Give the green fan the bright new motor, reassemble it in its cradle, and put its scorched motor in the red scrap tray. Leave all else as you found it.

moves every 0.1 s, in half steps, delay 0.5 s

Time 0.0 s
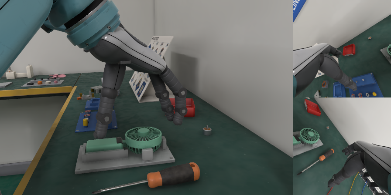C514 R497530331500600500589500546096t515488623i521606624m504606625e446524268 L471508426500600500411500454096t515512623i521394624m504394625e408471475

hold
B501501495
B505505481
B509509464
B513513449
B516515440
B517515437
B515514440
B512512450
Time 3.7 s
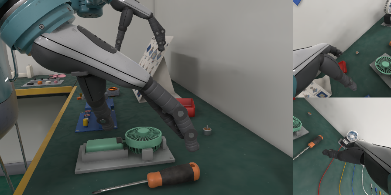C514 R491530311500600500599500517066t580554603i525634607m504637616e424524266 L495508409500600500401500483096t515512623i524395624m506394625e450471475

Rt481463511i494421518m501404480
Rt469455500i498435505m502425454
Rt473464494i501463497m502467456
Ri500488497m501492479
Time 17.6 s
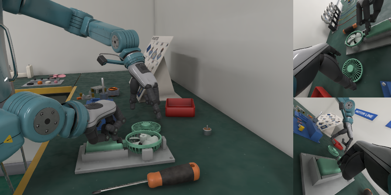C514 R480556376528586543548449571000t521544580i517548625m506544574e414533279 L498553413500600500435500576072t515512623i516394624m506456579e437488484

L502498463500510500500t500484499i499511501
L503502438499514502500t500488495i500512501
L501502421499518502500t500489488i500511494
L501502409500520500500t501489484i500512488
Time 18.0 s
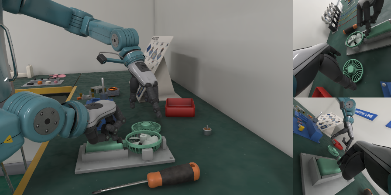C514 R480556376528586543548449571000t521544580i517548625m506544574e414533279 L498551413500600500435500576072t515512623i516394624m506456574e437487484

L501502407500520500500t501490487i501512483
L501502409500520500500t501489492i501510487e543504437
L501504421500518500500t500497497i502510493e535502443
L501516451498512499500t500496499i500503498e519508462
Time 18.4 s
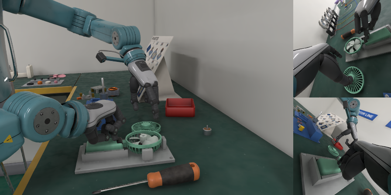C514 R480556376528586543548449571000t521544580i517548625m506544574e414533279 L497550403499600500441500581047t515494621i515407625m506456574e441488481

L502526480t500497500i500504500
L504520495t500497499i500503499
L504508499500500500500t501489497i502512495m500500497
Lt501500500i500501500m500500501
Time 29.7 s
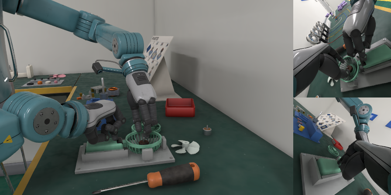C514 R480556376528586543548449571000t521544580i517549625m506544574e414533279 L496554380502600497457503590015t515475624i515434625m506457574e451492464

L504520501
hold
hold
Lt500495500i500501501
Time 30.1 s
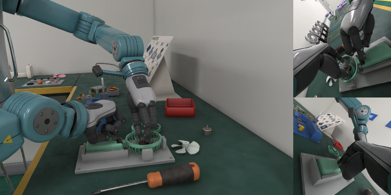C514 R480556376528586543548449571000t521544580i517549625m506544574e414533279 L496557379501600497457503590017t515476625i516431625m507457574e451494463

Lt500493500i500503501
Li500504500
Lt500494500i500506500
Lt500500499i500506500
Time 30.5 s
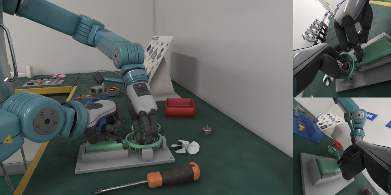C514 R480556376528586543548449571000t521544580i517549625m506544574e414533279 L496561380502600497457503590017t515476625i516431625m507457574e451496463

Lt500497499i500501500
Lt500493498i500504498m500500499
Lt501490498i501506498m500500497
hold
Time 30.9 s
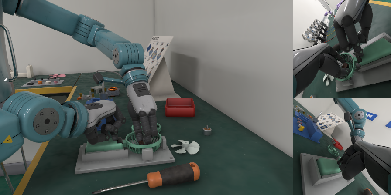C514 R480556376528586543548449571000t521544580i517549625m506544574e414533279 L496561380501600497457503590011t515471625i516434626m507457574e451496463

L502506499m500500497
L502510499t500492498m500500497
L502510499m500500497
Lm500500497
hold
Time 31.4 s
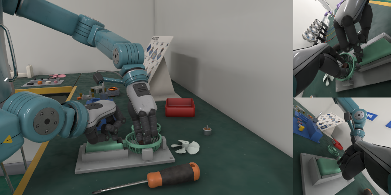C514 R480556376528586543548449571000t521544580i517549625m506544574e414533279 L496561380501600497457503590009t515470625i515435625m507456573e451496463

Lm500500497
Lt501489498i501508498
L502506501t502483495i502514495m500499498
L502504501t502477492i503519493m500499498
L502504499i503520493m500499498
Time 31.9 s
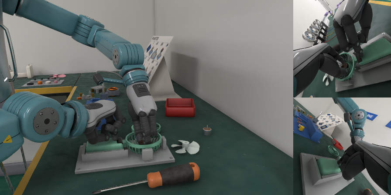C514 R480556376528586543548449571000t521544580i517549625m506544574e414533279 L496561380502600497457503590009t515470625i516436625m507456568e450496462

L502502499
L502496499m500500498
L502490499
L502484499
L502478499
L504474499
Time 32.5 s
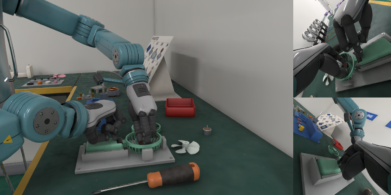C514 R480556376528586543548449571000t521544580i517549625m506544574e414533279 L496561380502600497457503590008t515469624i516436625m507455564e450496463

Ri503487494 L504474501
L504472501
L502472501
Ri502488494 L502482501
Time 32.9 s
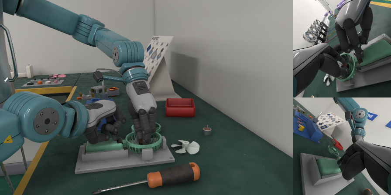C514 R480556376528586543548449571000t521544580i517549625m506544574e414533279 L496559380501600497457503590008t515468624i516436625m507455563e451495463

hold
Ri502488495
Ri503484493
hold
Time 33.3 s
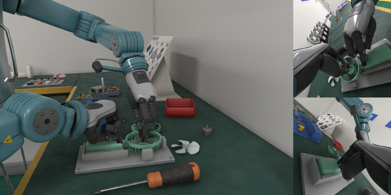C514 R480556376528586543548449571000t521544580i517549625m506544574e414533279 L496552379502600497457503590008t515468624i516436625m507455563e451492464

Ri502487495 L502496501
Ri502487494 L503490503
Ri503486493 L512492518500496500500
Ri503485493 L518498538499492502500
Ri503484493 L528502562501488502500e484486533
Ri503483492 L535504581502484501500e481484538
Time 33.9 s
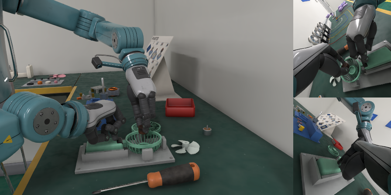C514 R480556376528586543548449571000t521544580i517548625m506544574e414533279 L496550380501600497457503590008t515468624i516436625m507455563e451491465

Ri503484493 L541502590502482501500t504479493
L544502595500482500500
L546502596499482502500
Ri503486493 L543502597501480502500
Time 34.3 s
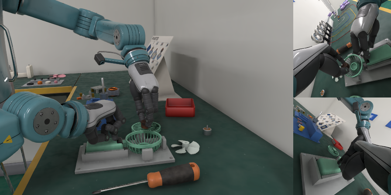C514 R480556376528586543548449571000t521544580i517549625m506544574e414533279 L498549385501600497453503588008t515468624i516436625m507455563e450490467

L544502595502480501500
L544502595502480501500
Ri503486494 L544502595502482501500
Ri502488494 L542502595502482501500t501479493e492490512
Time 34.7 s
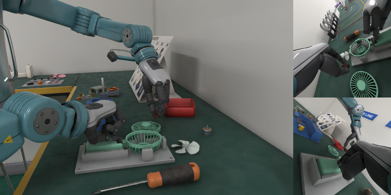C514 R480556376528586543548449571000t521544580i517548625m506544574e414533279 L507549404501600498442502582008t516468624i516436625m507455563e446487475

Ri502487494 L544502595502480501500
Ri503486494 L544502595502480501500
Ri502488495 L543502591500482500500
Ri498485493 L537504583500484500500
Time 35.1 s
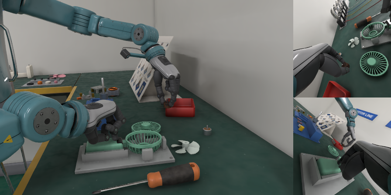C514 R480556376528586543548449571000t521544580i517548624m506544574e414533279 L515549425501600499431501573008t517468624i516436625m507455563e441487481

Ri502484492 L526516557502488501500
Ri500485493 L515526529
Ri501485493 L507520510
Ri502487494
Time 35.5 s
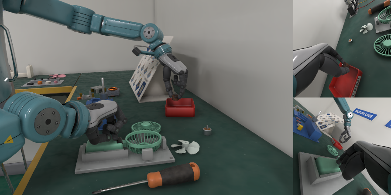C514 R480556375528586543549449571000t521544580i520549625m506544574e415533279 L524549445500600500422500562008t516468624i516436625m507455563e440485482

Ri502485493 L504502499
Ri502486494
L502506501
Ri503486493 L503518497
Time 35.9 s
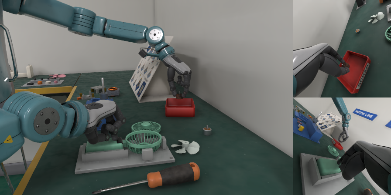C514 R480556376528586543548449571000t521544580i518548625m506544574e414533279 L528552455500600500418500557008t516468624i516436625m507455563e441487480

L504530495
Ri503485493 L503540497
Ri503487494 L502544499
Ri502488494 L504538499
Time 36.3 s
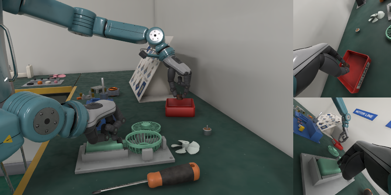C514 R480556376528586543548449571000t521544580i517548625m506544574e414533279 L528552455500600500418500557008t516468624i516436625m507455563e442488480

Ri503487494 L504528499t500484495i502516495
Ri502488494 L502516499t500495499i500506499
Ri502489495 Lt500501500i500499500
L501504502499500502500
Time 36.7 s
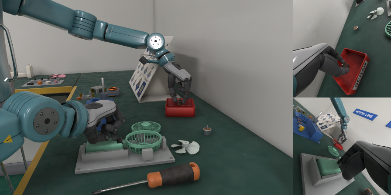C514 R480556376528586543548449571000t521544580i517548624m506544574e414533279 L528558455500600500418500557008t516468624i516436625m507455563e442490478

Ri502489496 Lt501501500i501498500
Ri503485493 Lt500502500i500498500
Ri502488495 Lt500507500i500495500m500500502
Ri503486494 Lt499510500i499492500m500501506
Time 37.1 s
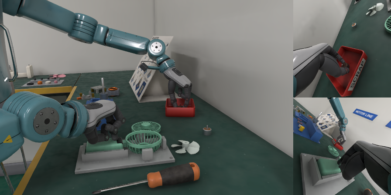C514 R480556376528586543548449571000t521544580i517549624m506544574e414533279 L528563454500600500418500557009t516469625i515435626m507455563e443493475

Ri502487494 Lt499508500i499495500
Lm500500506
Ri502486494 Lm499500506
L502502501
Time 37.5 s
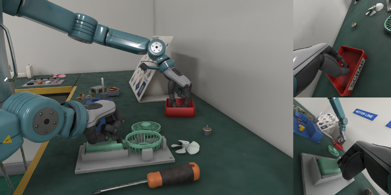C514 R480556376528586543548449571000t521544580i517549625m506544574e414533279 L528563455500600500418500557012t516471625i516432626m507455563e443493475

Ri495486493 Lm500500502
Ri501485493 Lm500500502
hold
Ri504486493
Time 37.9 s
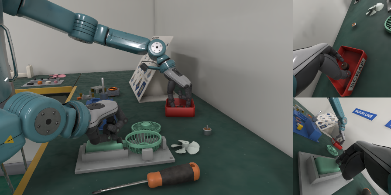C514 R482556375529586543549449571000t521544580i526548625m506544574e415533279 L529563455500600500418500557023t515480625i515426626m507456569e443493475

Lt500499500
L504500499
R502542492i503487494 L504490499
R502540492 L502476499e498480514
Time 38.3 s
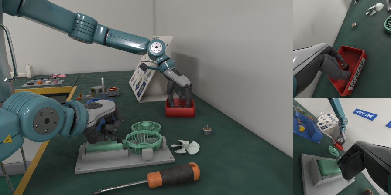C514 R480556376528586543548449571000t521544580i517547624m506544574e414533279 L528563455500600500418500557024t515480625i515426626m506457574e443493475

L502464501
Ri503487494 L503458497500498500500
L508458477500492500500
L514462450500486500500
L522478423500478500500
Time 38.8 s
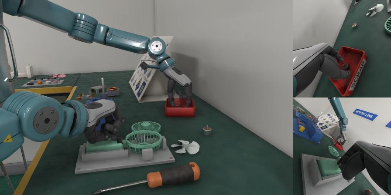C514 R480556376528586543548449571000t521544580i517547624m506544574e414533279 L528560455500600500418500557023t515479625i515426626m506457574e443492477

L525494403499472502500
L528502392499470502500e541488451
L528502392500468500500e543492442
L528502392498468499500e542500433
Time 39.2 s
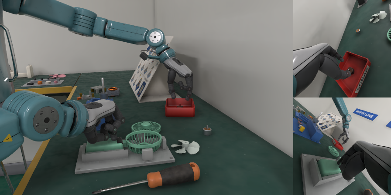C514 R480556376528586543549449571000t521544580i517547624m506544574e414533279 L529552451500600500416500554023t515479625i515426626m506457574e442488479

L528502394498468499500e540506424
L527504397500468500500e538506415
L525506405500470500500
L518520436500480500500
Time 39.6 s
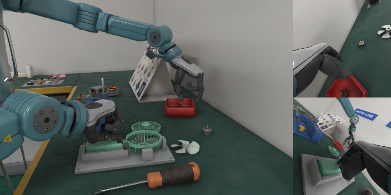C514 R480556376528586543549449571000t521544580i517547624m506544574e414533279 L534550431499600500407499536023t515479625i515426626m506457574e449484473

L510532472
L504526493500498500500
L502512499
hold
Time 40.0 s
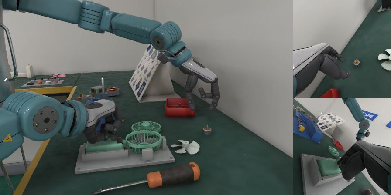C514 R480556376528586543549449571000t521544580i517547624m506544574e414533279 L539550409500600500401500514023t515479625i515426626m506457574e457485457

hold
L504514501
L503526503
L501532502
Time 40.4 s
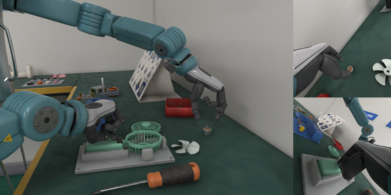C514 R480556376528586543549449571000t521544580i517547624m506544574e414533279 L540555403500600500400500507023t515479625i515426626m506457574e460488447

L502532501
L502532501
L504528501
L504518501
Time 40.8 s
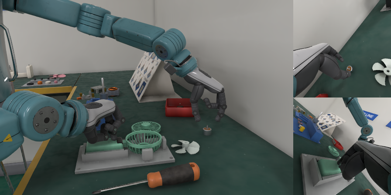C514 R480556376528586543549449571000t521544580i517547624m506544574e414533279 L541556403500600500400500508023t515479625i515426626m506457574e459488447

L502508499
hold
Lt500496500i500504500
Lt500494500i500507500
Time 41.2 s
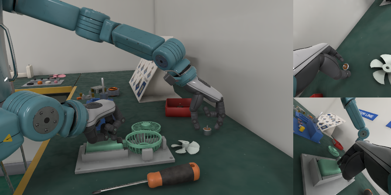C514 R480556376528586543549449571000t521544580i517547624m506544574e414533279 L541563403500600500400500508023t515479625i515426626m506457574e459492444

Lt500494500
Lt500494500i500507500
Lt499494500i500507500
Lt500495500i501507500
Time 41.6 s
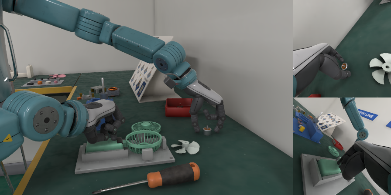C514 R480556376528586543549449571000t521544580i517547624m506544574e414533279 L540564403500600500400500508023t515479625i515426626m506457574e459493443

Lt500499499i500503499
Lt501493498i501508498m500500499
Lt501487496i502513496m500500497
Lt502483495i503516495
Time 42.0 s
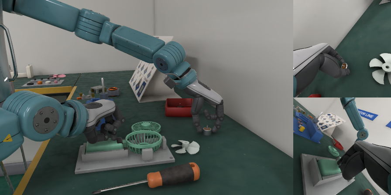C514 R480556376528586543549449571000t521544580i517547624m506544574e414533279 L540564403500600500400500508012t516472625i515434626m506457574e459493443

Lm500500497
Lt501483495i502516494m500500497
Lm500500497
Lm500500497
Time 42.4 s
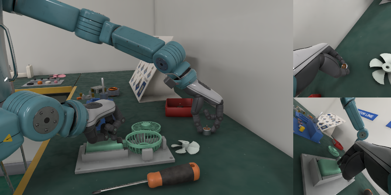C514 R480556376528586543549449571000t521544580i517547624m506544574e414533279 L540564403500600500400500508010t515471625i515437626m506456574e459493443

hold
Lt502483495m500500497
L502494501
L502484501
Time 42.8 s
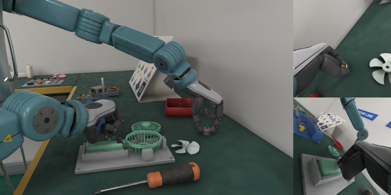C514 R480556376528586543549449571000t521544580i517547624m506544574e414533279 L540564403500600500400500508008t515470624i516438626m506456570e459493443

L504476501m500500497
L502468499
L499456498e504472522
L491450493500502500500m500499499e505468528
L479460488499514502500e499476533
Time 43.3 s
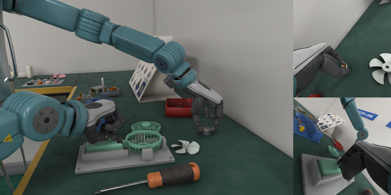C514 R480556376528586543549449571000t521544580i517547624m506544574e414533279 L540563403500600500400500508008t515470624i515438625m506456566e459492444

L469476483499526502500e492486535
L461490477500534500500e490492535
L454500472500536500500
L452504472499536502500
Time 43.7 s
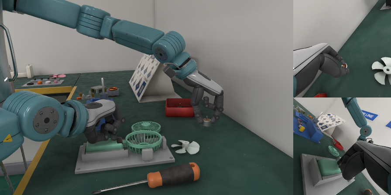C514 R480556376528586543549449571000t521544580i517547624m506544574e414533279 L540556403500600500400500508008t516470624i515438625m506456564e459489447

L452502472499536502500
L450502471499536502500
L450502471499536502500
L450504471499536502500
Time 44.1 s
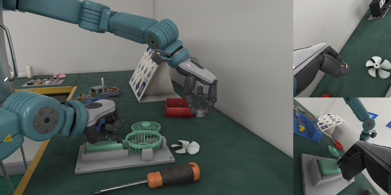C514 R480556376528586543549449571000t521544580i517547624m506544574e414533279 L534549400500600500403500523009t516470624i515438625m506455563e458485455

L450504469500536500500e497492512
L452504472500536500500
L452500472499536502500
L452502472499536502500
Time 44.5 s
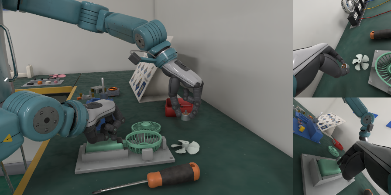C514 R480556376528586543549449571000t521544580i517547624m506544574e414533279 L522549394500600500412500548009t516470624i515438625m506455563e456485460

L452502472499536502500
L453504474500534500500
L459510476500532500500
L473524484499520502500
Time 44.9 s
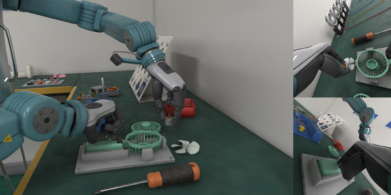C514 R480556376528586543549449571000t521544580i517547624m506544574e414533279 L510549387500600500431500572009t516470624i515438625m506455563e455484463

L490532491499508502500
L499524498
hold
hold
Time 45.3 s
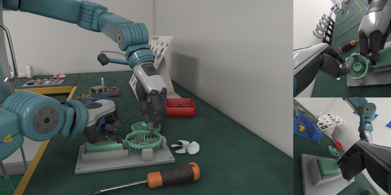C514 R480556376528586543549449571000t521544580i517547624m506544574e414533279 L500549382500600500449500586009t516470624i515438625m506455563e455484464

hold
L502512499e503498497
L502522499
L502526499
